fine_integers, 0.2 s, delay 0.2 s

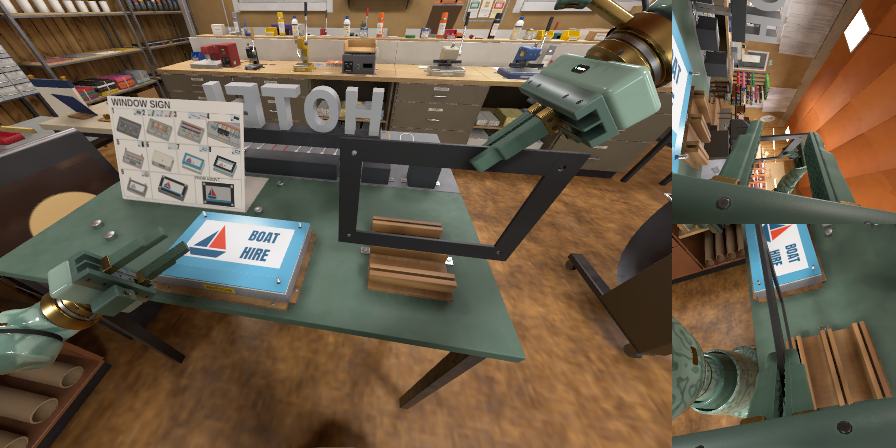R 447 -188 309, 7 64 -76, 99 -16 -4, 4. L 419 270 175, 62 -74 25, -25 11 96, 40. Base. Head 0 44. Camera 180 0 449, 72 0 -69, 0 -100 0
44721,-18810,30898,-19701,-16592,-6864,449,41875,26974,17464,12975,3822,6979,3987,0,0,0,12,7680

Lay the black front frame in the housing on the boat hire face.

47961,-10661,34017,-19731,-13317,-4789,0,42695,25222,21597,11745,1495,6760,3987,0,-1,1,7,7682
